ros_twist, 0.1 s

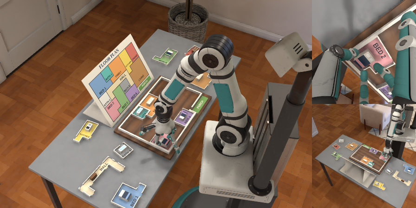R 356 -98 76, 1 0 -100, -36 -93 0, 45, tips 0 -31 147, 102 -33 138, 18 25 146, -18 25 147, -99 -32 139. Base. Camera 214 949 1505, 11 -66 -75, -99 -17 0

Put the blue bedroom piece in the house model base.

twist: {linear: {x: 0.081, y: 0.211, z: 0.016}, angular: {x: -0.02, y: -0.01, z: 0.06}}
gripper: {position: 0.046}
thumb: {thumb_x: 0.000, thumb_y: 0.000, thumb_z: 0.000}
index: {index_x: 0.014, index_y: -0.001, index_z: -0.019}
middle: {middle_x: 0.000, middle_y: 0.000, middle_z: 0.000}
ring: {ring_x: 0.000, ring_y: 0.000, ring_z: 0.000}
little: {little_x: -0.017, little_y: -0.005, little_z: -0.023}
cmd_vel: {linear: {x: 0.000, y: 0.000}, angular: {z: 0.00}}
